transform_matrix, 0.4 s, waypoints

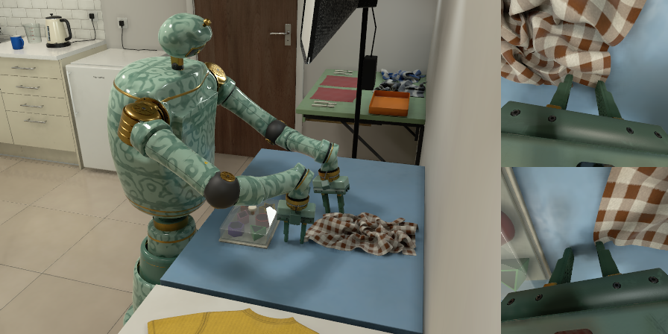R 480 -92 795, -5 0 -100, 99 16 -5, 38. L 571 104 799, 19 -4 -98, -96 19 -19, 38. Base. Camera 776 -1326 1638, -30 85 -43, 95 32 -2
right matrix: -0.158 0.986 -0.051 0.480 0.987 0.158 0.000 -0.092 0.008 -0.050 -0.999 0.795; gripper: 0.038
left matrix: -0.193 -0.964 0.185 0.571 -0.981 0.189 -0.038 0.104 0.002 -0.189 -0.982 0.799; gripper: 0.038
base: 0.000 0.000 0.000

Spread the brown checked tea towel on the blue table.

right matrix: -0.138 0.990 -0.018 0.479 0.990 0.138 -0.004 -0.092 -0.001 -0.019 -1.000 0.803
left matrix: -0.194 -0.963 0.185 0.570 -0.981 0.191 -0.037 0.104 0.000 -0.189 -0.982 0.795; gripper: 0.039
